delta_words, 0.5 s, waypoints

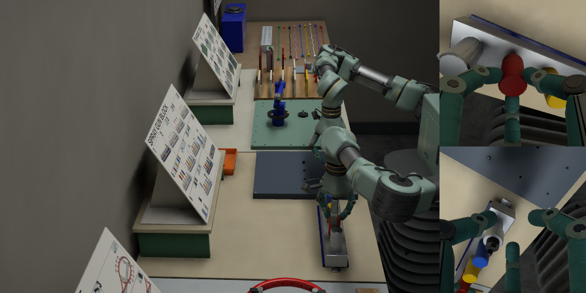R 305 900 1641, 0 100 0, 99 0 -10, 41, tips 0 -29 146, 25 14 147, -25 14 146. L 279 948 1380, 0 100 0, -73 0 69, 26, tips 0 21 146, 18 -11 146, -18 -11 146. Base. Camera 1037, -2 46 89, 100 5 0

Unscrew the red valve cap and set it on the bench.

R right 0 open 1t500501500i500500500m501501500 L up 1 ccw 79 close 15t500483492i482511489m518512489 B500500500
